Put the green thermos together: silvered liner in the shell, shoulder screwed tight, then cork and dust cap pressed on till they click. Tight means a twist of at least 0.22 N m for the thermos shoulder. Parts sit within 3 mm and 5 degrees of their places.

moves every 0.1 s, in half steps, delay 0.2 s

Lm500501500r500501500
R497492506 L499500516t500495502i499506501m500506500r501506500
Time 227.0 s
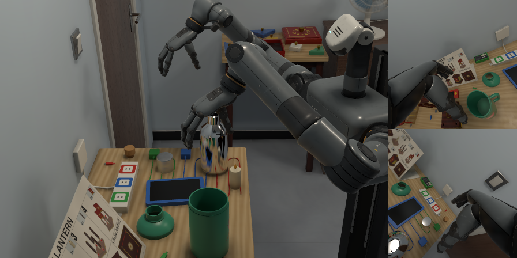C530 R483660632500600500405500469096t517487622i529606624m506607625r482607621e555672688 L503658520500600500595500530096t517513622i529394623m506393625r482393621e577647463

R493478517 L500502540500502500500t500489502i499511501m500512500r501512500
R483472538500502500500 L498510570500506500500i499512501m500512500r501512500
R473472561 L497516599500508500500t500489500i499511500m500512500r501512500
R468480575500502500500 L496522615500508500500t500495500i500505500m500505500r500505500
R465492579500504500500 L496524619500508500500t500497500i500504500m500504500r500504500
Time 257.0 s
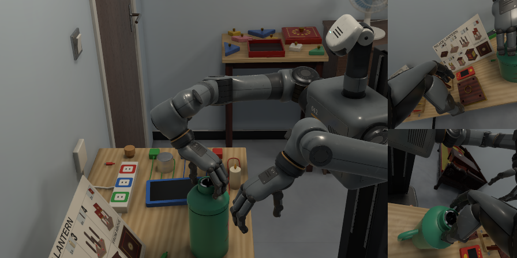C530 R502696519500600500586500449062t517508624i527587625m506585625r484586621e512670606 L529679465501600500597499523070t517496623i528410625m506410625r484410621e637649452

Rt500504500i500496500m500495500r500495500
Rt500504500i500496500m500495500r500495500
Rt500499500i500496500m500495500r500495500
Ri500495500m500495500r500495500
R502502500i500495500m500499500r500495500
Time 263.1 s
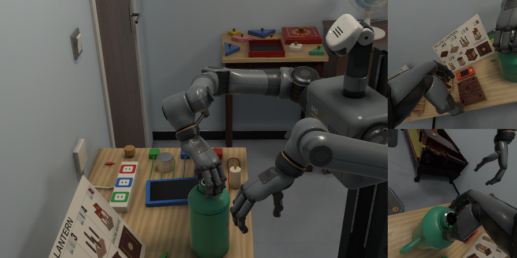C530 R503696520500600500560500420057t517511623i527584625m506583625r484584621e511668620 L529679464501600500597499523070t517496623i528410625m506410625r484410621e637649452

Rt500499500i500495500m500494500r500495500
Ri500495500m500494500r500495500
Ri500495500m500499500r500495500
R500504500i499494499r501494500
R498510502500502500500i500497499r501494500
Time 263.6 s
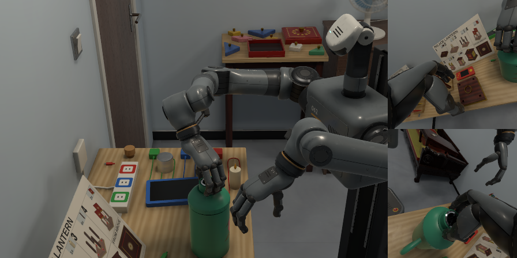C530 R503696520500600500560500420049t517511623i526577625m506577625r485576621e511668620 L529679465501600500597499523070t517496623i528410625m506410625r484410621e637649452

R498516502500514500500t501515499i499493499m500494499
R496516504502534500500t502529495i499486497m500490497
R497516506502562502500t504539490i498480495m500487496
R499518506502586500500i498480495m500485496
R499518506502596500500t505537490i498478495m500483496r500499500
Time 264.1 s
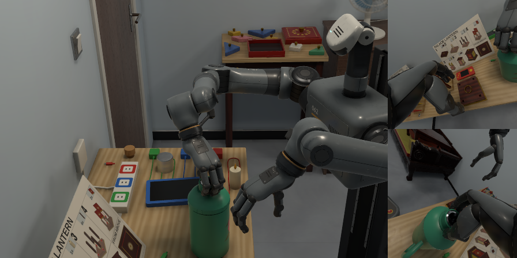C530 R503697520500600500544500410046t516514623i526575624m506578625r485570621e511668624 L529678465501600500597499523070t517496623i528410625m506410625r484410621e638649452

R501518506504598498500
R502520504504598498500
R504520502504598498500
R504522502504598498500t505537489m500483496
R504522502504598498500
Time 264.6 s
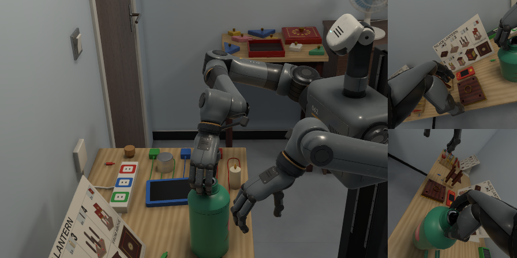C530 R503697520500600498458498409045t515516623i526575625m506579625r485569621e513661635 L529679465501600500597499523070t517496623i528410625m506410625r484410621e638649452

R504522502506598495500
R504522500506598495500
R504522500504598496500
R504522500504596496500
R504522500503586494500
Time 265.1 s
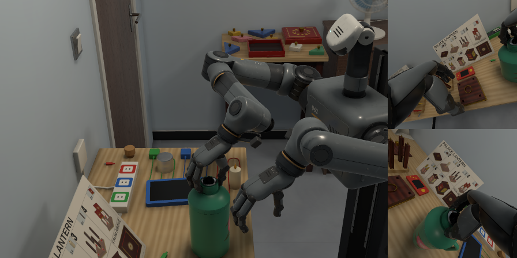C530 R503698520498600498402498478045t513516623i526576625m506580625r485569621e513656620 L529678465501600500597499523070t517496623i528410625m506410625r484410621e637649452

R502522502503570494500
R504522502501542494500
hold
hold
hold
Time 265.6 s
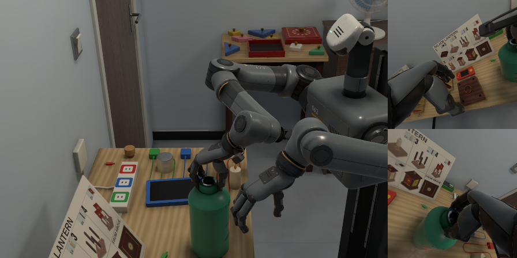C530 R503698520497600499407498538045t514517623i526576625m506580625r485569621e515655602 L529679465501600500597499523070t517496623i528410625m506410625r484410621e637649452

R502510500t504528493i499483496m500487497e504482502
R500498500t501510499i500494499m500495499e508468503
R498496500t500499500i500501500m500501500r500501500e506478503
R498496500500496496500t500499500i500501500m500502500r500502500e503486506
R500496500500472498500t500499500i500502500m500503500r500503500e502474526
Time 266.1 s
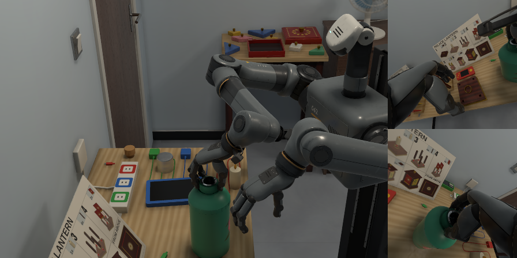C530 R503698520499600500407499537046t514515623i526577625m506580625r485569621e516652602 L529679464501600500597499523070t517496623i528410625m506410625r484410621e638649452

R500498500498444500500t500499500i500502500m500503500r500503500
R500498502498420500500t501494500i500505500m500505500r499507500e490496573
R500500504500408498500t502489500i501510500m500510500r499513500e484520588
R500500502500402498500t502492500i501508500m500507500r499513500
R500500502500402500500t502497500m500502500r499510500
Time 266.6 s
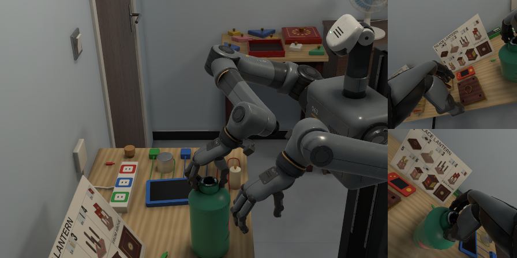C530 R503697520500600500400500492056t514510623i527581625m506585625r485575621e516648611 L529679464501600500597499523070t517496623i528410625m506410625r484410621e638649452

R500500500498402500500m500498500
R500500500498402498500e501524560
R500500502498402498500
R498498502498402500500
R496498500498402500500
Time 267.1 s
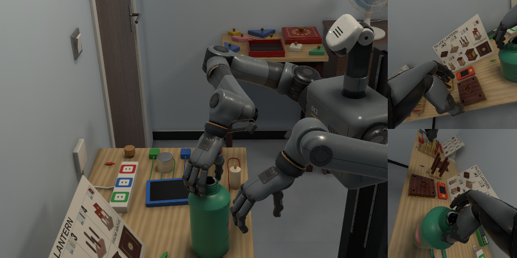C530 R503697520500600501446501416067t517505623i527588625m506588625r484588622e514656631 L529679465501600500597499523070t517496623i528410625m506410625r484410621e637649452

R498500498498402498500
R500500498500402498500
R500500498500404498500
R502500498500414498500
R502500500500428498500
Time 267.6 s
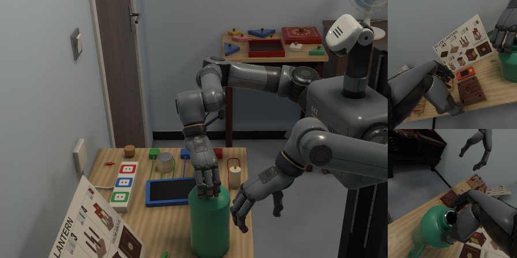C530 R502697520500600501533501406066t517505623i527588625m506588625r484588622e512664629 L529679465501600500597499523070t517496623i528410625m506410625r484410621e637649452

R502500500500458500500
R502500500500486500500
hold
R500500502
hold
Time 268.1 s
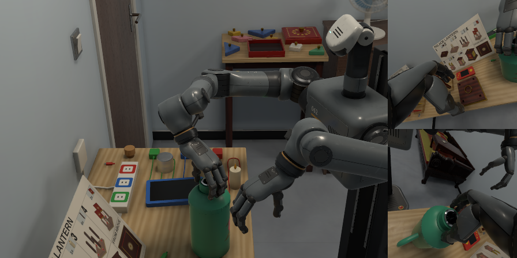C530 R503697520500600500570500428066t517505623i527588625m506588625r484588622e511669617 L529679464501600500597499523070t517496623i528410625m506410625r484410621e637649452

hold
R502498502t500506500i500495500m500495499r500496499
R505496506
R505496508t500506500i500495500m500495500r500495500
Rt500505500i500495500m500495500r500495500
Rt500505500i500495500m500495500r500495500
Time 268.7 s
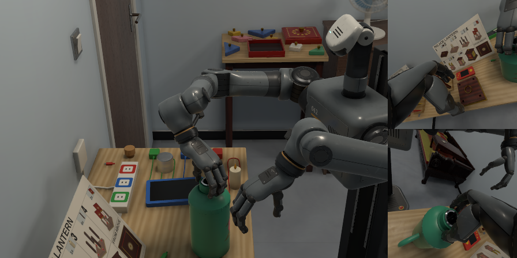C530 R503697521500600500570500428059t517509623i527584625m506584624r484585621e511669617 L529679465501600500597499523070t517496623i528410625m506410625r484410621e637649452

Ri500495500m500495500r500495500
Rt500499500i500495500m500495500r500495500
Rt500499500i500499500m500501500r500495500
R500504500t501514498i500493499m500497499r500496500
R500510500t502529494i499486497m500494498
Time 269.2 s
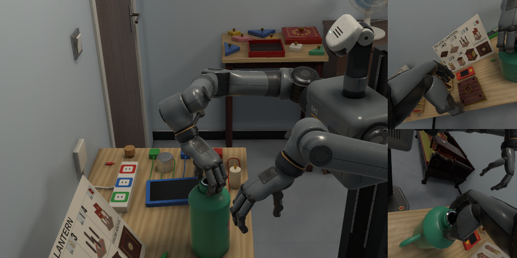C530 R503697521500600500570500428048t517513623i526578625m506578625r485577621e511669618 L529679465501600500597499523070t517496623i528410625m506410625r484410621e637649452

R500514502500508500500t503538490i498480496m500489498
R498518502500522500500m500490498
R498522502502548500500t504537489i498478495m500487497r500497500
R498528502502578500500
R498532502502594500500
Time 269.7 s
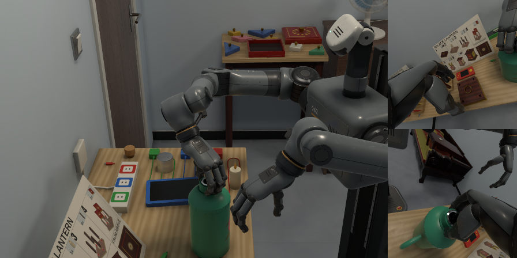C530 R503697522500600499564500423044t515517623i526576624m506578624r485573621e511669620 L529678465501600500597499523070t517496623i528410625m506410625r484410621e637649452

R498534504502600498500t505537489m500487498
R498534504504600496500
R500536502504600496500
R500538502504594496500
R498540502504582496500
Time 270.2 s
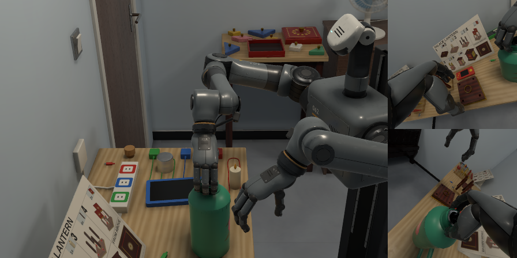C530 R504698521499600499486499401044t514518623i526577624m506579624r485571621e513663635 L530678465500600500597500523070t517496623i528410625m506410625r484410621e638649452

R498540502504566496500
R498540504504552496500
R498540504506542495500
R498542504505538493500
R499542506505538493500
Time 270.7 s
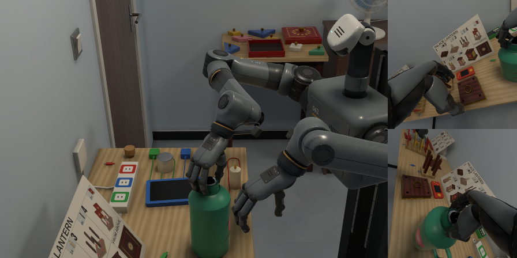C530 R504698521498600497426497433044t513518623i526577624m506579624r485571621e513659630 L530678465500600500597500523070t517496623i528410625m506410625r484410621e637649452

R499542506505538493500
R499542506503538494500
R499542506503538494500
R499540506505538493500
R499542506505538492500
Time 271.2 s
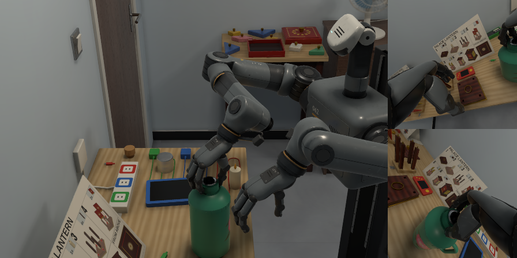C530 R504698520497600498407496463044t514518623i526577624m506579623r485571621e512658622 L530678465500600500597500523070t517496623i528410625m506410625r484410621e637649452

R499542508503540492500
R499540508503540494500
R499540508503530494500
R499540506503516492500
R501540506
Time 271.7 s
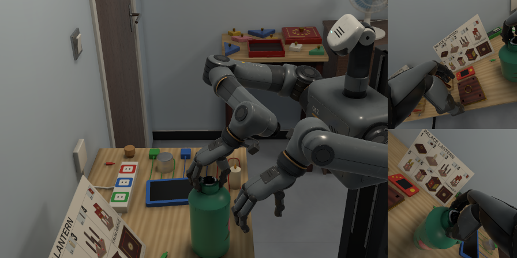C530 R503698520497600498400497497044t512518622i526577624m506580623r485571621e513657613 L530678465500600500597500523070t517496623i528410625m506410625r484410621e637649452

hold
hold
R500520504t504519497i499489499m500492500
R498502500t499500500i500499500m500499500
R498498498t499499500i500501500m500501500r500501500
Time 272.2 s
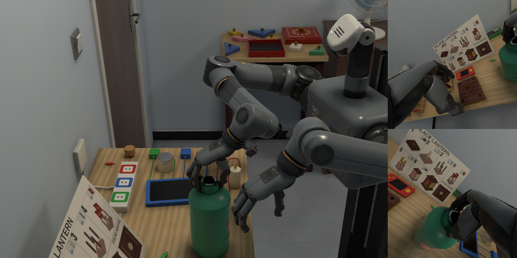C530 R503698521497600499400497503044t511518622i526577624m506580623r485571621e513657611 L530678465500600500597500523070t517496623i528410625m506410625r484410621e637649452

Rt500499500i500501500m500502500r500502500
Rt501500500i500502500m500502500r500503500
R502496502500500500500t501499500i500503500m500503500r500504500e502488500
R498476502t503490500i501509500m500508500r499513500e510460503
R495452507t504490501i501510500m500510501r499514500e513452509
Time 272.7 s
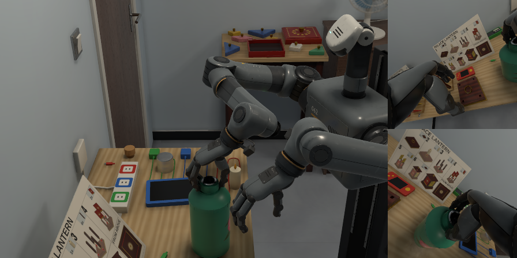C530 R503698521500600500400500504049t511515623i526579625m506582624r485573621e513657610 L529678465501600500597499523070t517496623i528410625m506410625r484410621e637650452

R480434526i501506500m500506501r499511500e510460527
R464432551t503497500m500501500
R446458575t502500500m500497500
R435490588
R432514592
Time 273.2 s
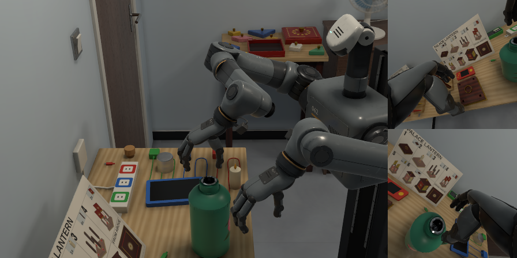C530 R498683528500600499400500503068t516505623i527588625m506591624r484588621e516647617 L529679464501600500597499523070t517496623i528410625m506410625r484410621e637649452

R434526592
R438530592e516518585
R440530594e523512582
R442530595e523526576
R444532595e527530574
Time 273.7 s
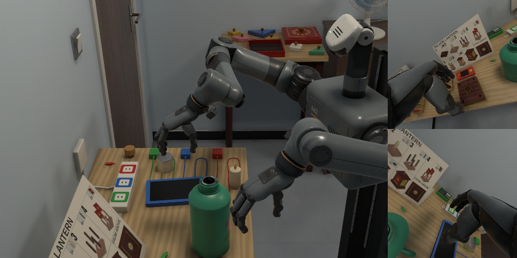C530 R480688553500600499400500503066t517505623i527588625m506588624r484588621e517652641 L529679465501600500597499523070t517496623i528410625m506410625r484410621e637649452

R444532597e532520567
R447532599e538512565
R451530599e541508561
R453532601e543506554
R453532601
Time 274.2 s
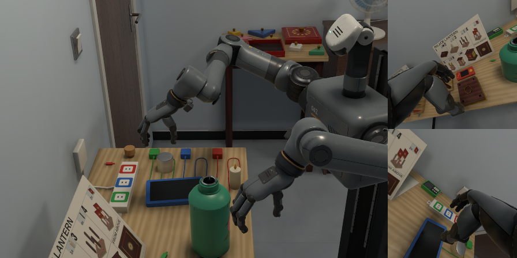C530 R465697579500600499400500503066t517506623i527588625m506588624r484588621e526657661 L529679465501600500597499523070t517496623i528410625m506410625r484410621e637649452

R453534601
R452538599
R452540597
R452542595
R452546595
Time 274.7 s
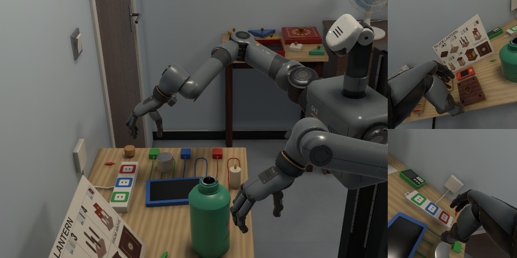C530 R451706606500600499400500503066t517506623i527588625m506588624r484588621e536659674 L529679465501600500597499523070t517496623i528410625m506410625r484410621e637649452

R450548593
R450550591
R450550589e498508500
R451550585502500500500
R460540568
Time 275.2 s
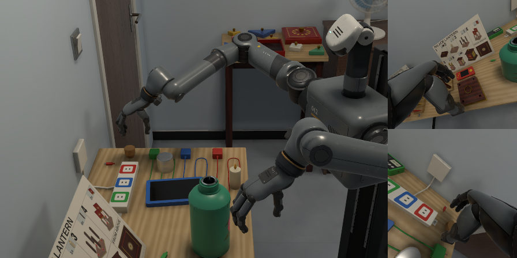C530 R438719631501600499400501503066t517506623i527588625m506588624r484588621e540662678 L529679465501600500597499523070t517496623i528410625m506410625r484410621e637649452

R472532549
R486514525
R497504508
R500498500
hold
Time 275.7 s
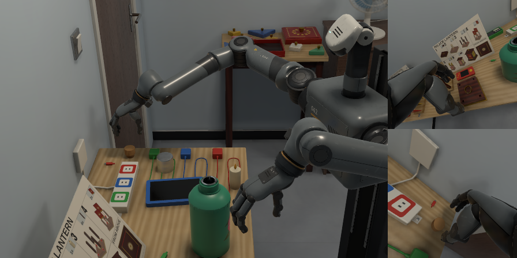C530 R429727645501600500400501503066t517506623i527588625m506588624r484588621e538665676 L529679465501600500597499523070t517496623i528410625m506410625r484410621e637649452

R500504500t500503500i500497500m500497500r500497500
R496530498500500502500t500505500i500495500m500495500r500495500
R494558499t500505500i500495500m500495500
R494572499t500505500i500495500m500495500r500495500
R496570500t500504500i500495500m500495500r500495500
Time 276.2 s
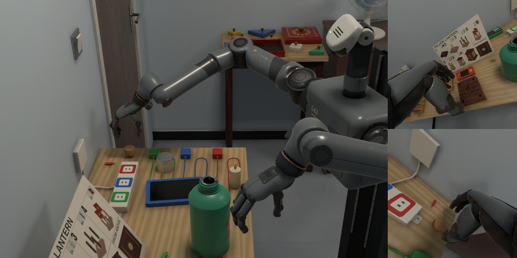C530 R429731645500600500400500503060t517509624i527585625m506585624r484584621e537666676 L529679465501600500597499523070t517496623i528410625m506410625r484410621e637649452

R500554500t500504500i500495500m500495500r500495500
R502534500t500504500i500495500m500495500r500495500
R502514498t500504500i500495500m500495500r500495500
Rt500504500i500495500m500495500r500495500
Rt500504500i500495500m500495500r500495500
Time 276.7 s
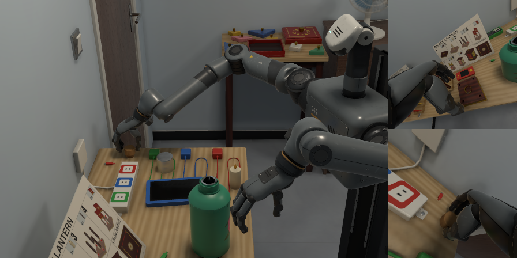C530 R428745645500600500400500503046t517515624i526577625m506577625r485577621e535672674 L529679465501600500597499523070t517496623i528410625m506410625r484410621e637649452

Rt500504500i500495500m500495500r500495500
Rt500504500i500495500m500495500r500495500
Rt500499500i500499500m500495500r500495500
Ri500501500m500495500r500495500
Rt501514497i499492498m500497499
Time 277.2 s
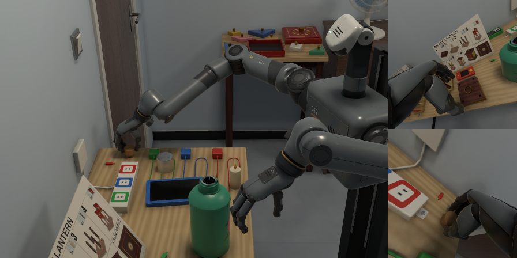C530 R428746645500600500400500503036t517518624i526571625m506570625r485569621e535672675 L529679465501600500597499523070t517496623i528410625m506410625r484410621e637649452

Rt502529493i499485496m500495498
Rt502526494i499487497r500499500
R500496500t503526493i499485496m500493497
R502474498500496500500t504526493i499484496m500492497
R503448492500492500500
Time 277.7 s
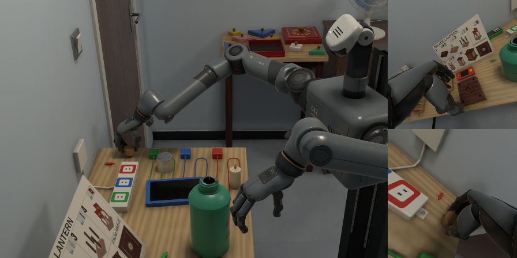C530 R428745645500600500400500503032t516521623i526571625m506569625r486565621e535672675 L529679465501600500597499523070t517496623i528410625m506410625r484410621e637649452

R514424473500488500500t504527492i499483495m500491497
R524410450500484500500e517462509
R534414431500482500500t504530491i498481495e517462507
R541424418500482500500t505533489i498479494m500489496e514468505
R546438410500484498500t505535488i498478493
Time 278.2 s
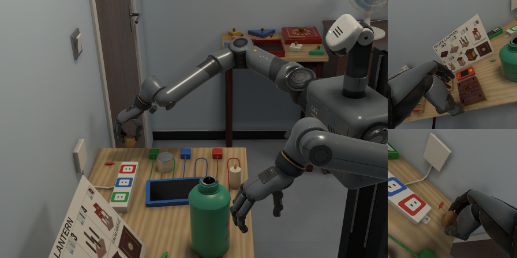C530 R432728637499600500400499493032t516522623i526571625m506569625r486565621e538666676 L529679465501600500597499523070t517496623i528410625m506410625r484410621e637649452

R548448403500486498500
R549454401500486498500
R549456401500484500500t506534488
R549454401498484500500
R551456401498484498500
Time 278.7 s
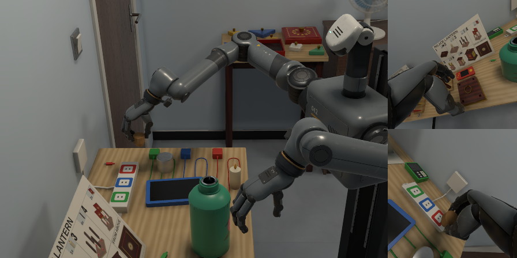C530 R445713612499600500402499478032t516522623i526571625m506570625r486565621e539661676 L529679465501600500597499523070t517496623i528410625m506410625r484410621e637649452

R551456401500486498500
R553456401500486500500e473488472
R556456403500486500500e475484472
R556456405500486498500
R558458407500486498500
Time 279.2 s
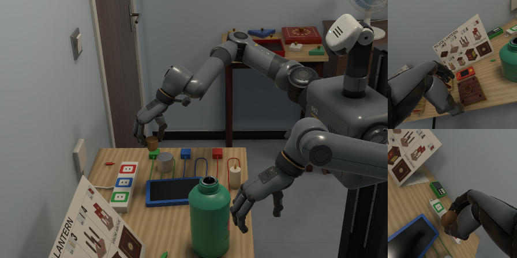C530 R460701585499600500406499465032t516522623i526571625m506569625r486565621e534659671 L529679465501600500597499523070t517496623i528410625m506410625r484410621e637649452

R558458407500484500500
R560456408498486500500
R562454408498486500500e469482445
R562456408500486500500e471476440
R562456408500486500500e472476434
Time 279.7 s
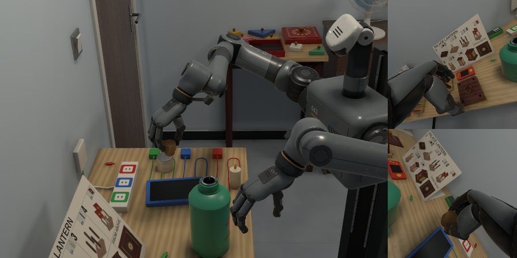C530 R476689560499600500412499453032t516522623i526571625m506569625r486565621e525656660 L529679465501600500597499523070t517496623i528410625m506410625r484410621e637649452

R562458408500486498500e476476432
R562458408500486498500
R562458408498486500500
R563462412498486500500
R552476427500488500500
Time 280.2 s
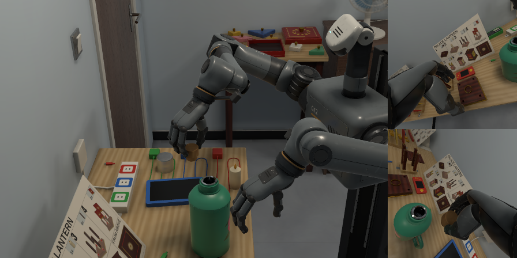C530 R493678535500600500419500442032t516522623i526571625m506569625r486565621e518649641 L529679465501600500597499523070t517496623i528410625m506410625r484410621e637649452

R537490446498492500500
R518496472498496500500
hold
R500500502
hold
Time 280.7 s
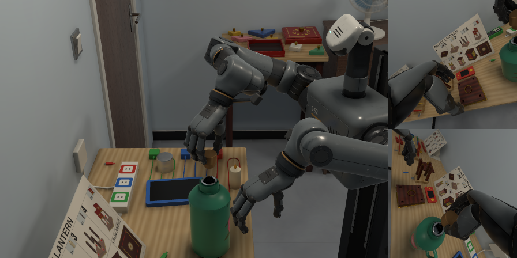C530 R503673520500600500424500435032t516522623i526571625m506569625r486565621e516646626 L529679464501600500597499523070t517496623i528410625m506410625r484410621e637649452

R500502500
R498518504
R495536510e497510514
R497548510e497512512
R498548504
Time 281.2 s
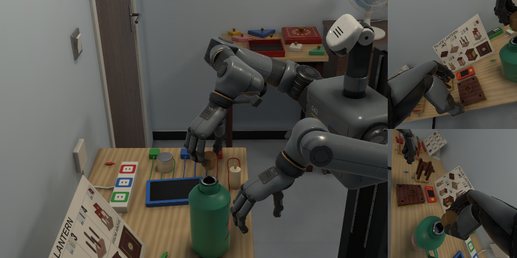C530 R503676521500600500424500435032t516522623i526571625m506569625r486565621e516647627 L529679464501600500597499523070t517496623i528410625m506410625r484410621e637649452

R500540500500504500500
R502528500502510500500
R502516500502520500500
R500510500500530500500
R500508500500534500500
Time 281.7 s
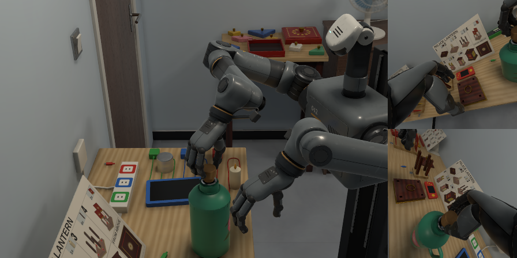C530 R503686522500600500420500440032t516522623i526571625m506569625r486565621e515650628 L529679465501600500597499523070t517496623i528410625m506410625r484410621e637649452

R502510500500536500500
R502510500500538500500
R500508500500534502500
R500504500500520502500
hold
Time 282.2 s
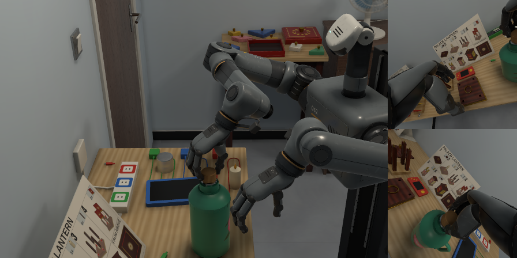C530 R503689522500600500405500469032t516522623i526571625m506569625r486565621e515649622 L529679465501600500597499523070t517496623i528410625m506410625r484410621e637649452

Rt507534488m500488495
hold
hold
R502504498
R502510500
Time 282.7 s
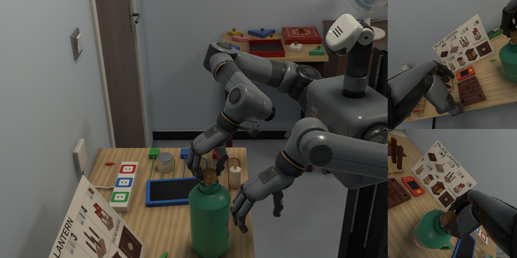C530 R503689522499600500403499475032t518522623i526571625m506569624r486565621e515649620 L529679465501600500597499523070t517496623i528410625m506410625r484410621e637649452

R500512500e500500502
R500512500e502496500
R500516500e500502498
R500520500502500498500
R500524500t504534488m500489496
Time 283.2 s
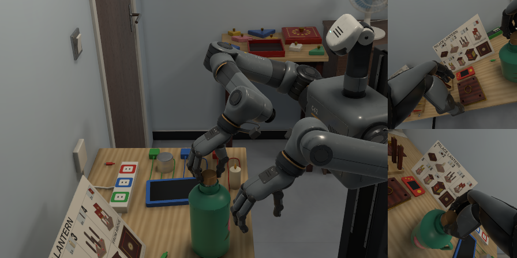C530 R503690522499600499403499475031t518522623i526571625m506569624r486565621e515648620 L529678465501600500597499523070t517496623i528410625m506410625r484410621e637649452

R500526500
R500532500t503535487m500490497
R500536498
R496502496500500500500
R496502498502500498500
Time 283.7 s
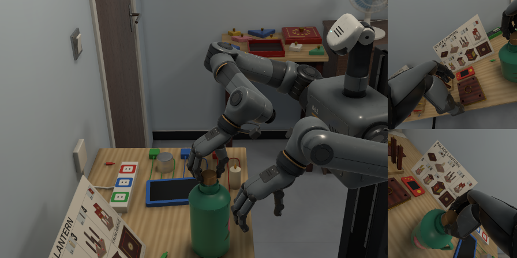C530 R503691522498600499403498475031t517523623i526571625m506569624r486565621e515649620 L530678465500600500597500523070t517496623i528410625m506410625r484410621e637649452

R498504498
hold
hold
hold
R500504500502500498500
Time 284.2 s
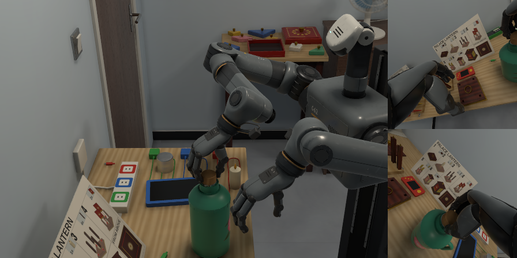C530 R503691522499600499403499475032t516523623i526571625m506570624r486565621e515649620 L529678465501600500597499523070t517496623i528410625m506410625r484410621e637649452

R504500502504498496500
R508496501
R506494501502498498500
R504490502
hold
